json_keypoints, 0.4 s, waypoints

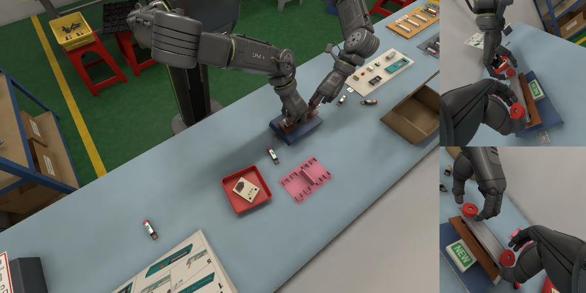R 538 16 103, 0 0 -100, 99 14 0, 40, tips 12 13 104, 20 66 105, 5 65 105, -8 34 56, -18 33 50. L 548 140 103, 0 0 -100, -16 99 0, 35, tips 16 -16 104, 21 -63 105, 4 -63 105, -8 -35 47, -19 -35 43. Base. Camera 703 -424 675, -36 28 -89, 63 78 -1
{"right": {"points": [538.3, 16.1, 223.5, 508.9, 12.1, 103.4, 568.0, 20.4, 103.5], "thumb": [12.5, 13.3, 104.2], "index": [20.2, 65.7, 105.1], "middle": [4.8, 65.4, 105.3], "ring": [-8.1, 33.8, 55.6], "little": [-18.0, 32.8, 49.8]}, "left": {"points": [548.0, 140.2, 222.8, 543.8, 167.0, 102.7, 552.7, 113.0, 102.8], "thumb": [15.6, -15.5, 104.5], "index": [20.7, -62.9, 105.1], "middle": [4.2, -62.9, 104.9], "ring": [-8.4, -35.2, 47.4], "little": [-18.5, -34.6, 43.2]}, "base": [0.0, 0.0, 0.000]}

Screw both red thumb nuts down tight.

{"right": {"points": [511.8, 2.4, 277.7, 476.0, -2.8, 157.6, 547.7, 7.8, 157.7], "thumb": [12.5, 4.3, 104.1], "index": [20.2, 73.7, 105.1], "middle": [4.8, 73.4, 105.3], "ring": [-8.2, 33.8, 54.9], "little": [-17.8, 32.8, 49.9]}, "left": {"points": [523.2, 158.2, 278.0, 517.4, 192.5, 157.9, 529.3, 123.6, 158.1], "thumb": [12.7, -6.0, 104.4], "index": [20.0, -72.3, 105.0], "middle": [4.9, -72.6, 104.9], "ring": [-8.4, -34.1, 54.4], "little": [-17.1, -32.4, 48.2]}, "base": [-0.2, -0.1, 0.000]}
